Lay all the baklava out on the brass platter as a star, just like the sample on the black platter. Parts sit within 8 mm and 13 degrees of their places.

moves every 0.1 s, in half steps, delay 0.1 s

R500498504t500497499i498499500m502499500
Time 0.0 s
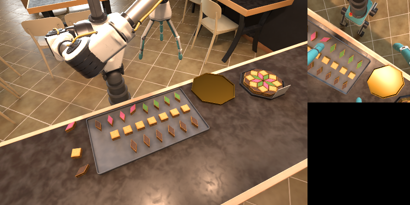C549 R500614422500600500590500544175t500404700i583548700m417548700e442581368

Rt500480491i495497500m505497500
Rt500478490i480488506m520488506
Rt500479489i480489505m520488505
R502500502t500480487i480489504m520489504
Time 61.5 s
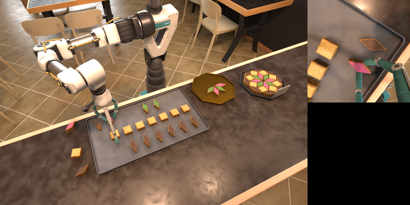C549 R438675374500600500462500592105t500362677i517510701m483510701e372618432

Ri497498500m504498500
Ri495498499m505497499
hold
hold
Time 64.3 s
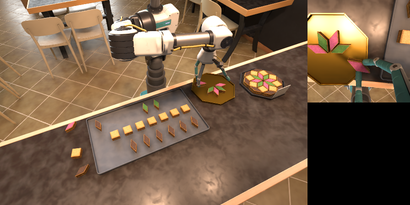C549 R554664422499600500400499500102t500362677i515508702m486508702e469584392

R556524527
hold
R509504507
hold
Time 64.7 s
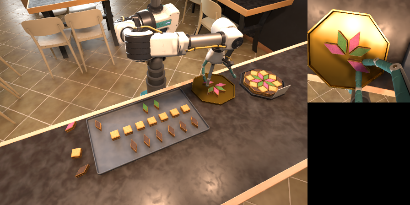C549 R563667426499600500401499490102t500362677i515508702m486508702e481587393

R502498502500500498500
hold
R500506502500498498500
R500522502498494498500
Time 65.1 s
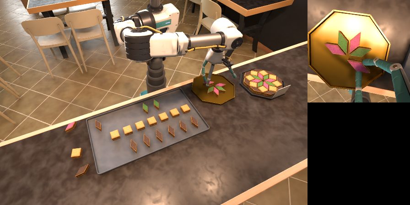C549 R563668426500600500401500490102t500362677i515508702m486508702e481587393

R500534502
R500534502498494500500
R500528504
R500520504
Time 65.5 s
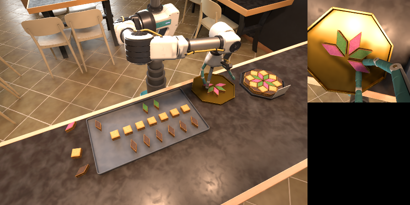C549 R563672426501600500401501487102t500362677i515508702m486508702e481590393

R500512504
hold
R502502502
hold
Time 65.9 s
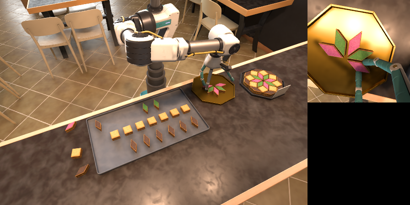C549 R563675426501600500401500486102t500362677i515508702m486508702e481591392

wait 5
R500500504
hold
hold
hold
Ri503502500m498501500
Ri502501500
Ri502501500
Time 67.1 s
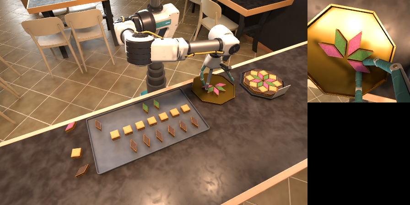C549 R563675426501600500401501486102t500362677i516508702m486508702e481591392

Ri502501499m498501499
Ri502502499
Rm498501499
Ri502502499m498501499
Rm498501499
Rm498501499
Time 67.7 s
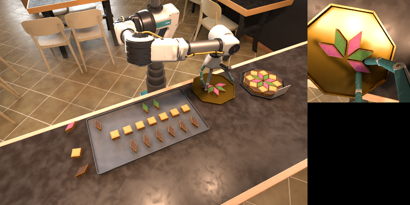C549 R563675426501600500401501486108t500362677i520511700m482510700e481591392

Rm497502500
hold
hold
R500474502
R498450502500502500500
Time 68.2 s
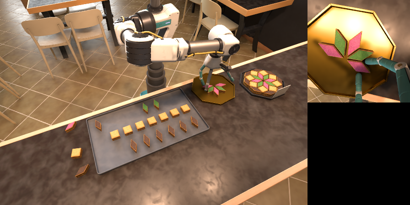C549 R563675426501600500401501486111t500362677i521512700m479512700e481591392

R480434494500512500500
R459436484500524500500
R424450471500540500500e412466493
R397462459500556500500
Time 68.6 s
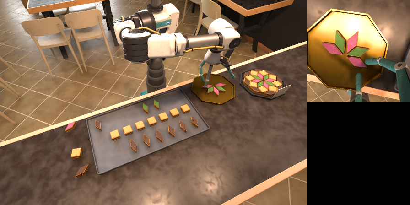C549 R561667425501600500400501491111t500362677i521512700m479512700e478587393

R370476449500570502500
R352486441502580502500
R343494436502584502500
R339498434502586502500e318514511
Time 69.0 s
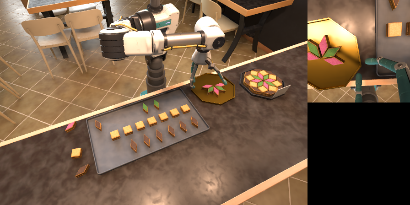C549 R543662417501600499403501525111t500362677i521512700m479512700e457584391

R339498436500588502500e319516525
R341500436500588502500e326526535
R350508441500582502500e334534542
R362520446502576502500e354540546
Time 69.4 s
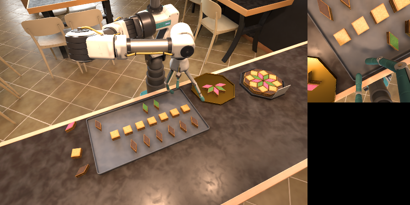C549 R517662407501600500426501567111t500362677i521512700m479512700e428586394

R387532458502562502500e384544540
R415538467500548502500
R447530481500530502500
hold
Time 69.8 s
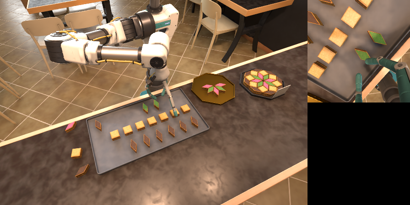C549 R497667399501600501455500589111t500362677i521512700m479512700e408592401

hold
hold
hold
R502514500498502502500
